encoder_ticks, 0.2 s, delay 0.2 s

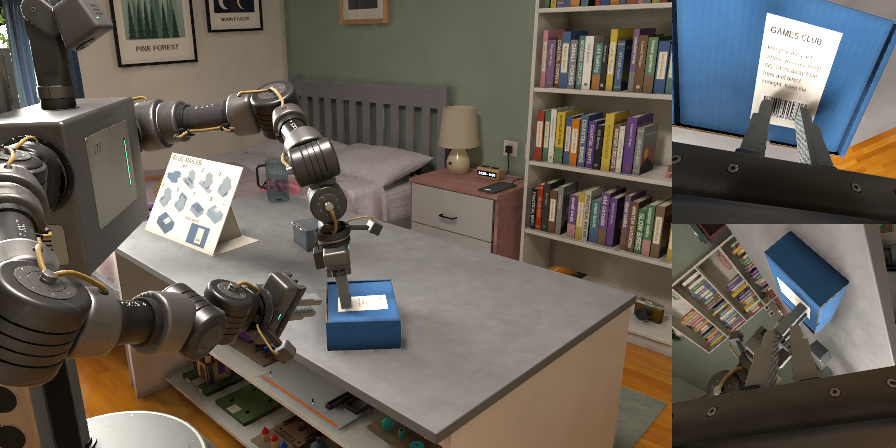R joints 75 65 -109 126 7 -11 2, 509 -184 748, 57 75 -33, -50 0 -87, 14. L joints 99 -8 -113 73 -68 7 -7, 569 -24 684, 14 0 -99, 1 -100 0, 26. Torso joints 506. Base. Camera 572 -1144 1209, -1 95 -31, 100 0 -3
2906,2787,810,3480,2128,1918,2073,14,3173,1961,762,2882,1272,2130,1968,26,506,0,0,2048

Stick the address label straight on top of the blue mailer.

2906,2787,810,3481,2128,1917,2073,14,3218,1972,789,2902,1243,2161,1971,26,506,0,0,2048
